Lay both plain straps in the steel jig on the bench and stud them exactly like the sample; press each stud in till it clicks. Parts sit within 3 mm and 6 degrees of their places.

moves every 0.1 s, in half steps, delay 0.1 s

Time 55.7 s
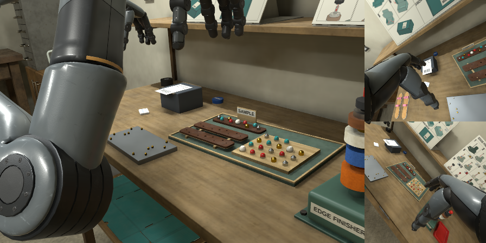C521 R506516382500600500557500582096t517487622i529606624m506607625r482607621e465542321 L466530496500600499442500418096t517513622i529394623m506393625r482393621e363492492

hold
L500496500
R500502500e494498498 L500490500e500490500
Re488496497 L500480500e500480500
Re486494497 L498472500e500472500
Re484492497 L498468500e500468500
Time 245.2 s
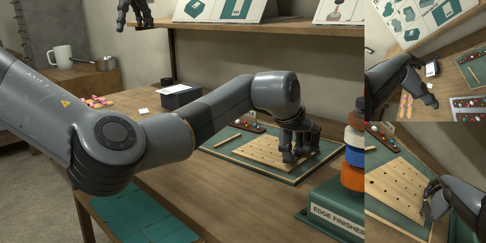C521 R558595424500600500574500567000t518534606i525557608m506544572r487540564e471548351 L466518496500600500442500418096t517513622i529394623m506393625r482393621e363480492

Rm500500497r500500497
Rm500500497r500500497
Rt501505499m500500497r500500497
R498498500
Ri500494498m500500497r500501498
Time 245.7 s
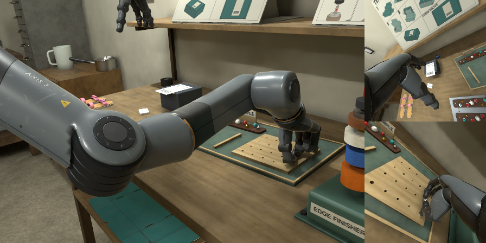C521 R558594424500600500574500567000t517534606i525557608m506544568r487541559e471548351 L466518496500600500442500418096t517513622i529394623m506393625r482393621e363480492

R500492500
R500484500
R496472502t501506498i500493497m500501498r500501499
R488466505t501504498i500495497
R460470521t501503499i500497498m500501500r500501500
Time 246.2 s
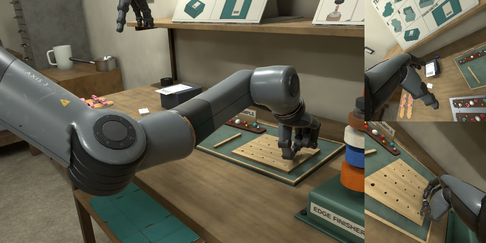C521 R557591424500600500574500567000t517534607i525557609m506544564r487542557e471547350 L466518496500600500442500418096t517513622i529394623m506393625r482393621e363480492

R429478537500502500500m500500502r500500502
R412488545502502500500m500500503
R408496547502502500500i500496498
R406502547500502500500t501504498i500495497m500499500
R408502547500502500500t501505498m500500498r500500499
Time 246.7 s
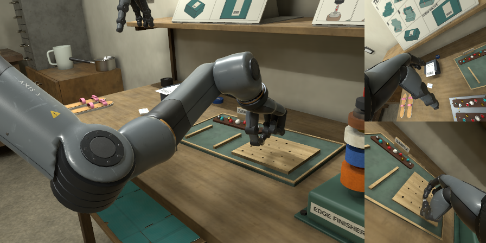C521 R539586434501600501575499566000t518534607i525557609m506545566r487542559e466552346 L466518496500600499442500418096t517513622i529394623m506393625r482393621e363480492

R408500547500502500500t501506498i500494497
R406500547500502500500r500501498
R406500547502502500500i500493496m500500499
R408500547502502500500e485520517
R408500547500502500500
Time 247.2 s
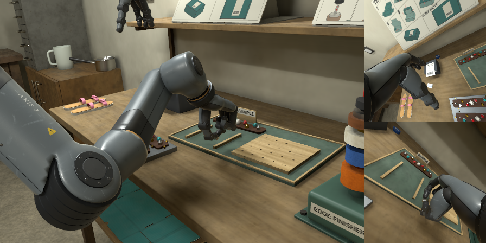C521 R511586448502600502577497564000t517534607i525557609m506545564r486543557e459560349 L466518496500600500442500418096t517513622i529394623m506393625r482393621e363480492

R408500547500502500500
R408500547500502500500
R408500547500502500500
R406498547500502500500
R406500547500502500500
